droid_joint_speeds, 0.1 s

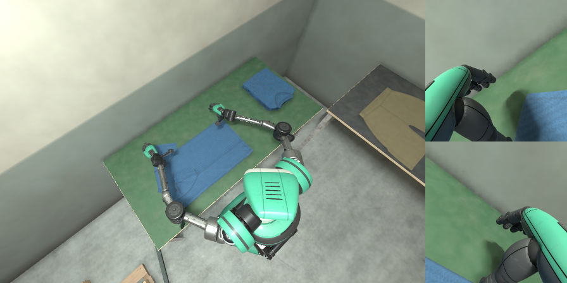R joints 79 44 -73 77 37 -45 48, 732 -241 86, 31 0 -95, 95 0 31, 96, tips 15 -12 123, 21 106 124, 4 106 125, -13 107 122, -28 104 102. L joints 93 36 -98 56 50 -27 49, 790 273 80, 37 2 -93, -93 1 -37, 96, tips 15 12 123, 21 -106 124, 4 -106 125, -13 -107 122, -27 -101 104. Torso joints 211. Base. Camera 90 257 1366, 34 -24 -91, -65 -76 -4

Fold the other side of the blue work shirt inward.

[0.00, -0.02, 0.00, -0.03, 0.01, 0.01, -0.01, 0.00, 0.000, 0.000, 0.000, 0.000, 0.000, 0.000, 0.000, 0.000, 0.000, 0.000, 0.000, 0.000, 0.000, 0.000, 0.000, -0.01, -0.03, 0.00, -0.05, 0.04, 0.02, -0.03, 0.00, 0.000, 0.000, 0.000, 0.000, 0.000, 0.000, 0.000, 0.000, 0.000, 0.000, 0.000, 0.000, 0.000, 0.000, 0.000, 0.000, 0.102, -0.003, 0.00]
